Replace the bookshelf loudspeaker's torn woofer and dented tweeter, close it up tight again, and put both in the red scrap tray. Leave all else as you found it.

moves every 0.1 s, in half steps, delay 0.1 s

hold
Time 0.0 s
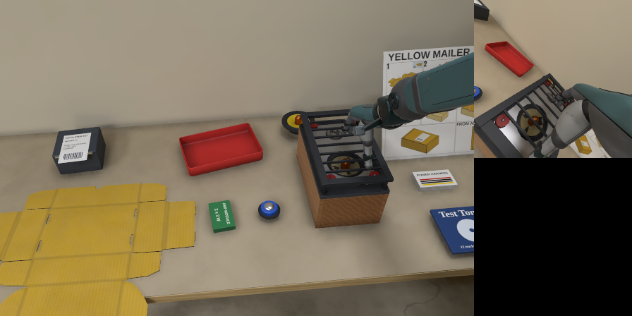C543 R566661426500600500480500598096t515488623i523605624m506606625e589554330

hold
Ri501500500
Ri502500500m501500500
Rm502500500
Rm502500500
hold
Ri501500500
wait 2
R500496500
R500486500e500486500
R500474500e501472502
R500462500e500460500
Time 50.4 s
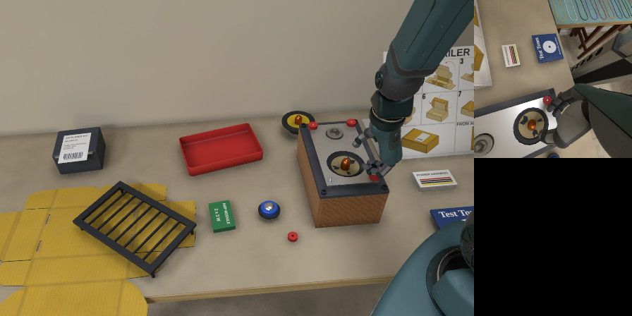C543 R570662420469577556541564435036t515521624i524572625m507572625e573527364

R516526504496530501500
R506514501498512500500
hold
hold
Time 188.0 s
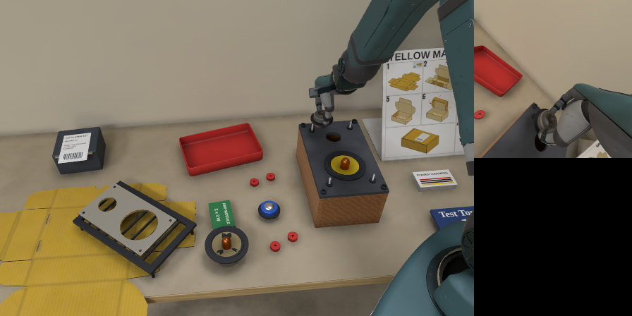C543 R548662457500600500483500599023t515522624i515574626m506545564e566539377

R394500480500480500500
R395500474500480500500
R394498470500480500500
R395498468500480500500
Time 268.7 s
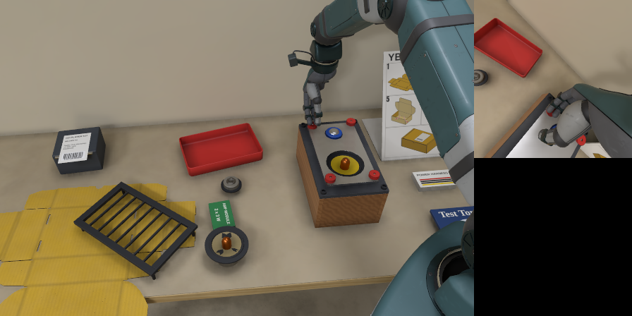C543 R547669460499580440501560580035t515521625i524571625m506571625e563564394

R494510500498624500500
R495512503498624500500
R495512505498624500500m500508503
R497512505498624500500i501510502m500509503
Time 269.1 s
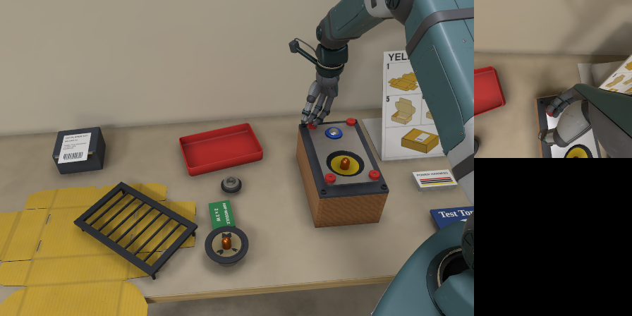C543 R544669462452580464563560550035t515521625i524571625m506571625e564560392

R499512506498624500500
R499512506498624500500
R500512506498624500500i502511501m500510503
R500512506498622500500m500510502
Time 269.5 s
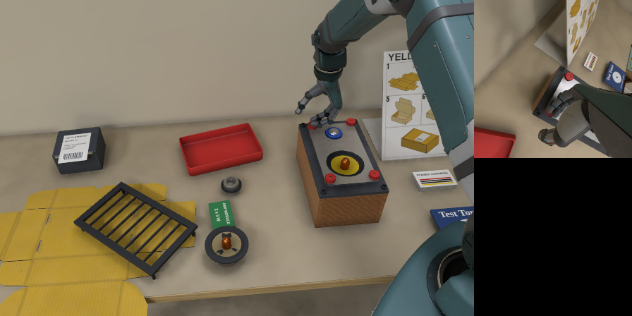C543 R543669465441580515578560482035t515521625i523571626m506571625e563557390

R502512507498622500500i502511500
R505512505498616500500i502511500m501509502
R504500501500574500500
R503488497500520500500
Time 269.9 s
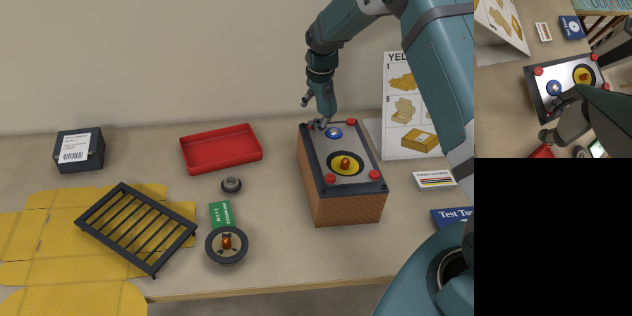C543 R545669468467580550544560433036t515521625i524573625m506573626e561557389

R501490496500456500500
R499494496500408500500i501502501m500501500
R497498495500384500500i499493500m500494498
R497500495500380500500i498491500m499493498
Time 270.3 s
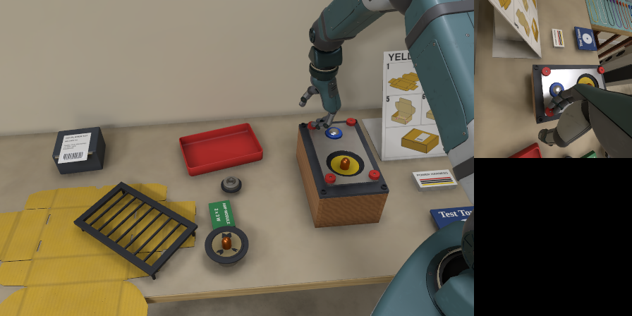C543 R545667466456580542558560445045t515521625i525582626m507580627e562555389

R497502495500378500500m500494498
R499500496500380500500i499496499
R501500496500380500500
R501500494500388500500
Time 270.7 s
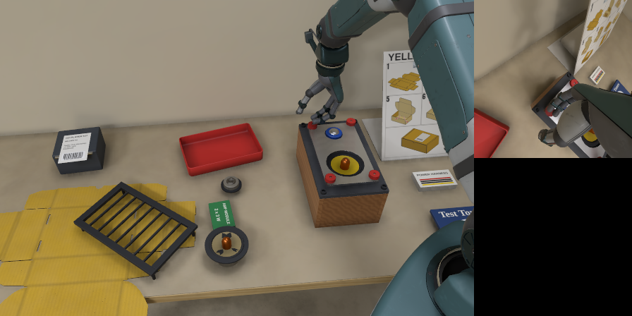C543 R544667463442580486578560519037t515521625i523572626m507573625e564556390

R501500496502428500500
hold
R500500498500496500500
hold
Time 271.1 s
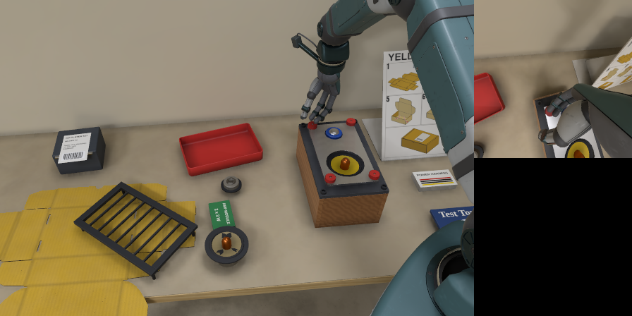C543 R544667462453580463563560550036t515521625i523572625m507573625e564558391

hold
R500502498500450500500
R503500497500402500500
R505500497500382500500
R504500499500380500500
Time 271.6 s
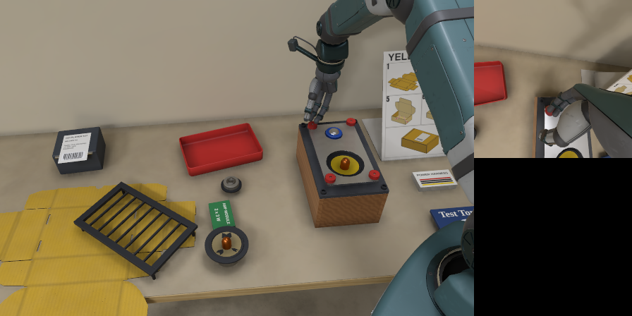C543 R545667461469580449542560568036t515521625i523572625m507573625e564560392

R504500499500378500500
R506500501500380500500
R506500501500380500500
R506500501500380500500
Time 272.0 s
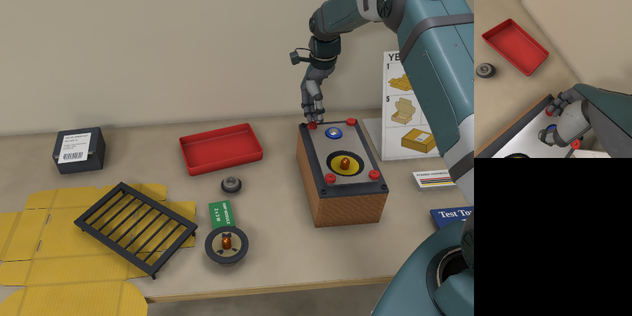C543 R548667461520580443473560575036t515521625i523572625m507573625e562564394

R503500503500380500500
R503500505500380500500
R502500507500380500500
R501500504500380500500
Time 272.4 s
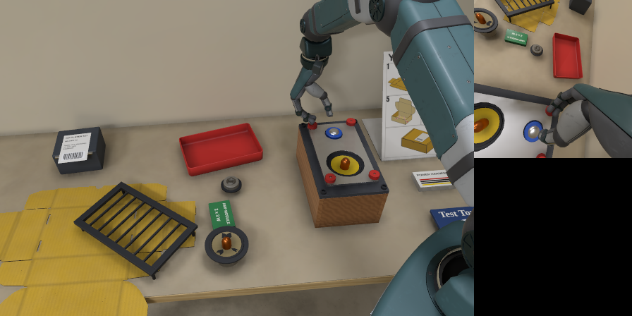C543 R551667463557580480425560526036t515521625i523572625m507573625e560564393

R499500504500378500500
R499500506500378500500
R497498505498380500500
R497500503498380500500
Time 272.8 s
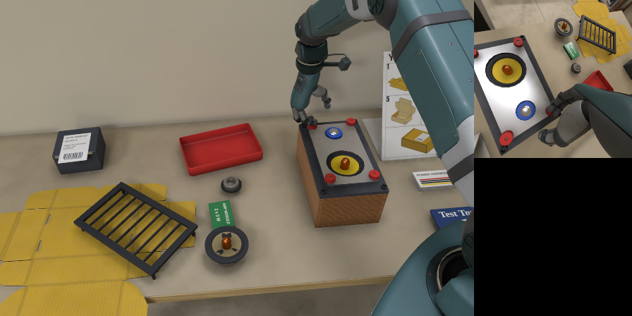C543 R550667465554580527428560465036t515521625i523572625m507573625e558561391

R495502503500380500500
R495506503500388500500
R497514503500428500500
R499520504500482500500
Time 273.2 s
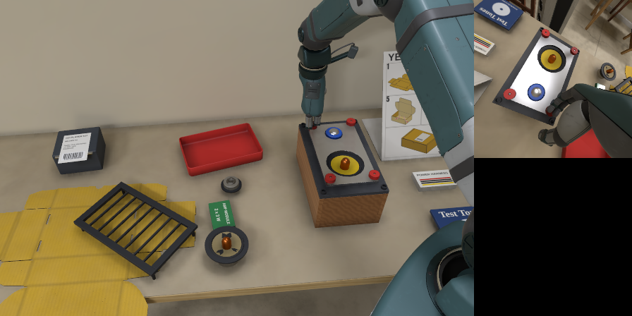C543 R548668468508580560489560421036t515521625i523572625m507573625e559557389

R503516503500546500500
R506510501500594500500i501502501
R506510501500618500500i501503501m499503502
R506508500500624500500i501504501
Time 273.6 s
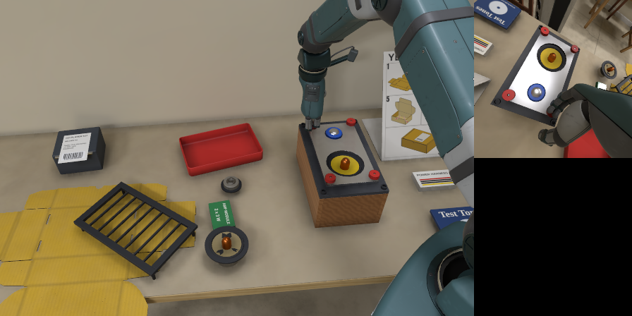C543 R549670467521580556472560425034t515521625i523569625m507570624e558560391

R507508498502624500500i501505501m499504502
R507510496502622500500i501505501m500505502
R505510495500622500500i501506501
R503510495500624500500i501506501m500506502
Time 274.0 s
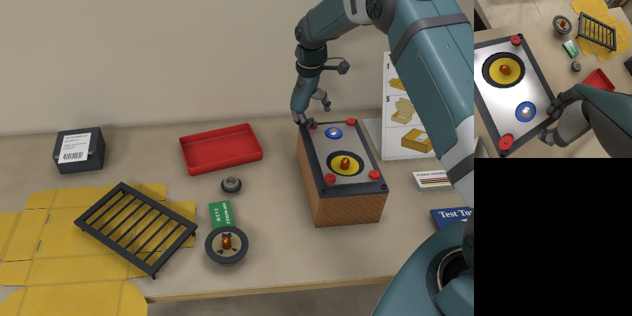C543 R551670465557580519424560475034t515521625i523570625m506570625e558564393

R501510494500624500500i501507501
R502510492500624500500m500507502
R500510494500624500500i501508501
R498510493500624500500m500507502
